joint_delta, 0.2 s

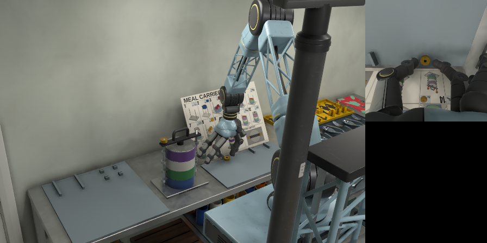R joints 27 45 4 105 -6 31 -106, 656 -262 45, -1 0 -100, 6 100 0, 33, tips 0 -30 175, 30 123 158, 0 25 177, -30 124 158. Torso joints 554. Base. Camera -506 774 972, 74 -51 -45, -56 -83 2

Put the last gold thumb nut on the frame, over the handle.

R500508500500498490501503t500500501i500501499m500503501r500500499 B500500500
